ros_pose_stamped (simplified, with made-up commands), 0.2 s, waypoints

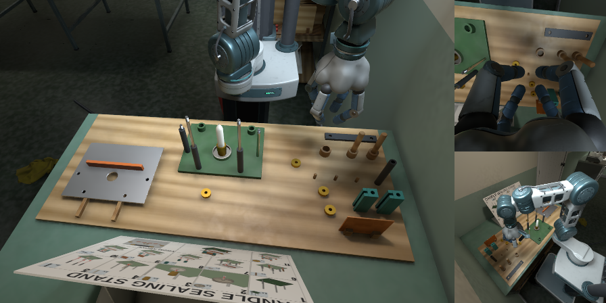R 440 215 1041, 0 -1 -100, 69 72 -1, 34, tips 0 -27 157, 26 0 157, 0 27 158, -26 0 157. Base. Camera 927 31 1500, -61 -9 -78, -7 100 -6
pose: {position: {x: 0.4403, y: 0.2147, z: 1.0407}, orientation: {x: 0.373, y: 0.928, z: -0.004, w: 0.000}}
gripper: {position: 0.0343}
thumb: {thumb_x: 0.0000, thumb_y: -0.0267, thumb_z: 0.1573}
index: {index_x: 0.0260, index_y: 0.0000, index_z: 0.1572}
middle: {middle_x: 0.0000, middle_y: 0.0266, middle_z: 0.1578}
ring: {ring_x: -0.0264, ring_y: 0.0000, ring_z: 0.1574}
base: {forward: 0.0000, left: 0.0000, turn_left: 0.000}

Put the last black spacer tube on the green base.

pose: {position: {x: 0.4893, y: 0.3054, z: 1.0362}, orientation: {x: 0.374, y: 0.927, z: 0.000, w: 0.002}}
thumb: {thumb_x: 0.0000, thumb_y: -0.0268, thumb_z: 0.1572}
index: {index_x: 0.0253, index_y: 0.0000, index_z: 0.1571}
middle: {middle_x: 0.0000, middle_y: 0.0271, middle_z: 0.1577}
ring: {ring_x: -0.0265, ring_y: 0.0000, ring_z: 0.1573}
base: {forward: -0.0002, left: 0.0000, turn_left: 0.000}
